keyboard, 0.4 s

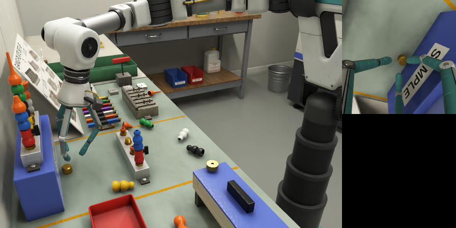R -269 451 639, -19 98 -8, -90 -21 -38, 35, tips 0 -24 199, 21 12 199, -21 12 200. Base. Camera 510, -1 47 88, 100 1 0

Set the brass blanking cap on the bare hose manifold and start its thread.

> a3 f14 s3
